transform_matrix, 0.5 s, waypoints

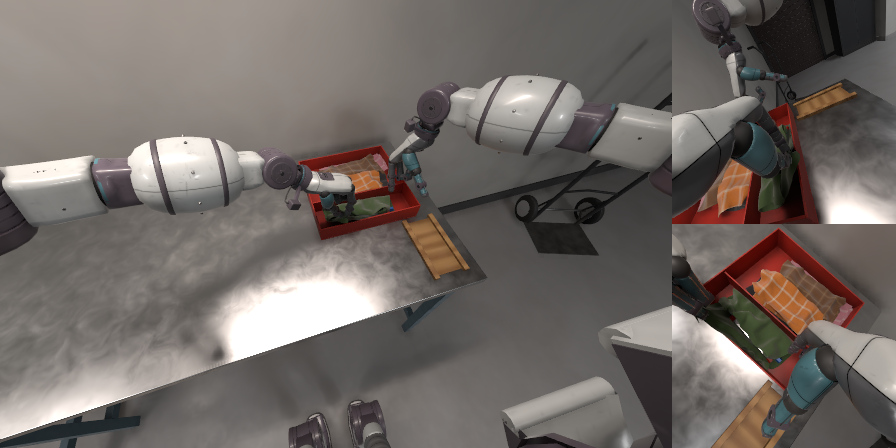R 615 -360 128, -59 -3 -81, 77 27 -57, 85, tips 21 -14 152, 22 129 153, 9 54 93. L 589 -151 112, -8 -22 -97, -17 96 -20, 0, tips 21 -49 152, 25 -68 154, 9 -56 79. Base. Head -14 54. Camera 163 -18 674, 56 -14 -81, -25 -97 0
right matrix: -0.237 0.774 -0.588 0.615 0.962 0.271 -0.031 -0.360 0.136 -0.573 -0.809 0.128; gripper: 0.085; thumb: 0.021 -0.014 0.152; index: 0.022 0.129 0.153; middle: 0.009 0.054 0.093
left matrix: -0.982 -0.172 -0.079 0.589 -0.152 0.965 -0.215 -0.151 0.113 -0.199 -0.973 0.112; gripper: 0.000; thumb: 0.021 -0.049 0.152; index: 0.025 -0.068 0.154; middle: 0.009 -0.056 0.079
base: 0.000 0.000 0.000
head: -0.250 0.951

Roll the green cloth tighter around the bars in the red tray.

right matrix: -0.235 0.796 -0.557 0.590 0.961 0.277 -0.009 -0.377 0.147 -0.538 -0.830 0.087; index: 0.022 0.130 0.153
left matrix: -0.982 -0.172 -0.079 0.589 -0.151 0.965 -0.215 -0.151 0.113 -0.199 -0.973 0.112; thumb: 0.025 -0.076 0.140; index: 0.030 -0.041 0.141; middle: 0.009 -0.055 0.079
head: -0.248 0.951
